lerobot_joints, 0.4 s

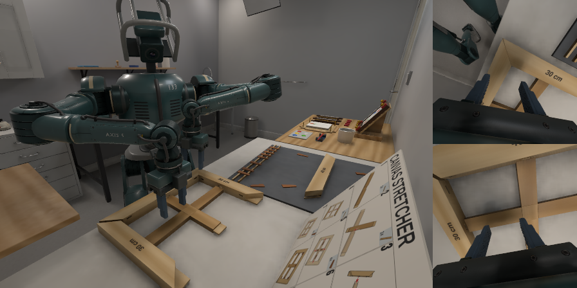R joints 89 19 -95 88 90 -85 -141, 475 -39 65, -1 1 -100, -49 87 1, 57. L joints 101 31 -103 134 92 -78 -128, 284 80 84, 0 -1 -100, 75 66 0, 58. Torso joints 309. Base. Camera 942 -122 422, -85 39 -35, 41 91 0
{"right_j1.pos": 89.2, "right_j2.pos": 19.2, "right_j3.pos": -94.5, "right_j4.pos": 88.0, "right_j5.pos": 89.9, "right_j6.pos": -84.8, "right_j7.pos": -140.6, "right_grip.pos": 51, "left_j1.pos": 101.1, "left_j2.pos": 31.4, "left_j3.pos": -103.0, "left_j4.pos": 133.9, "left_j5.pos": 91.6, "left_j6.pos": -77.9, "left_j7.pos": -127.5, "left_grip.pos": 52, "t1.pos": 308.8, "forward.pos": 0.0, "left.pos": 0.0, "turn_left.pos": 0.0}

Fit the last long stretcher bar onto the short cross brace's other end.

{"right_j1.pos": 89.3, "right_j2.pos": 19.2, "right_j3.pos": -94.5, "right_j4.pos": 88.1, "right_j5.pos": 89.9, "right_j6.pos": -84.8, "right_j7.pos": -140.6, "right_grip.pos": 51, "left_j1.pos": 101.6, "left_j2.pos": 50.0, "left_j3.pos": -105.9, "left_j4.pos": 133.6, "left_j5.pos": 90.8, "left_j6.pos": -79.7, "left_j7.pos": -116.0, "left_grip.pos": 52, "t1.pos": 308.8, "forward.pos": 0.0, "left.pos": 0.0, "turn_left.pos": 0.0}
